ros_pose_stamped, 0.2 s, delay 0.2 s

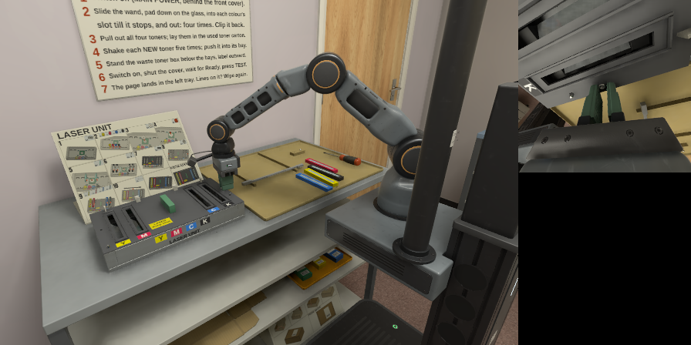R 473 343 73, 0 0 -100, 98 -21 0, 12. Base. Camera -294 763 495, 74 -54 -40, -60 -80 -4
pose: {position: {x: 0.4728, y: 0.3431, z: 0.0732}, orientation: {x: 0.777, y: 0.629, z: 0.002, w: 0.001}}
gripper: {position: 0.0118}
base: {forward: 0.0000, left: 0.0000, turn_left: 0.000}

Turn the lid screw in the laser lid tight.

pose: {position: {x: 0.4871, y: 0.3463, z: 0.0730}, orientation: {x: 0.403, y: 0.915, z: 0.001, w: -0.001}}
